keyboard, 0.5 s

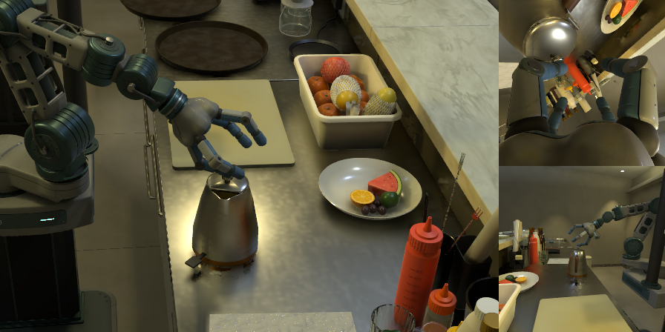R 31 923 1402, 79 60 -11, 60 -80 -7, 83, tips 0 -46 157, 57 0 157, 0 56 157, -56 0 157. Camera 1169, 3 56 83, 100 -5 0

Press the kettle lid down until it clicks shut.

> d2 r25 z44 thumb 0 -6 -2
